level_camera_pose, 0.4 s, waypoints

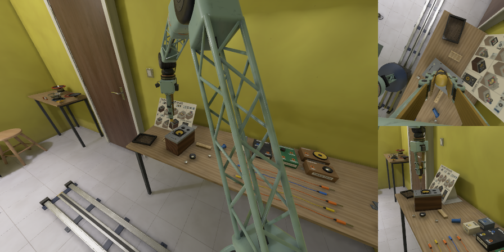R -126 410 807, 0 100 0, 10 0 100, 30. Base. Head -24 32. Camera 722, 0 54 84, 100 0 0
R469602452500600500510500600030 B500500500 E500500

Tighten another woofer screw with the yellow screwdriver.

R469603452500600500568500573022
